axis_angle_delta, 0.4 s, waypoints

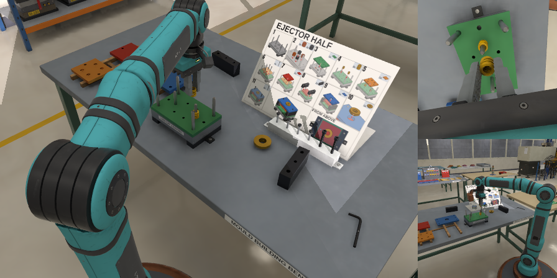R 430 358 175, 0 -1 -100, -97 -26 0, 20. Base. Camera 25 -404 793, 38 62 -69, 86 -51 1

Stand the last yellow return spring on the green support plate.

position: -1.3 9.4 -1.9; rotation: 0.87 0.43 0.25 0.6; gripper: 0.0
base: 0.0 0.0 0.0
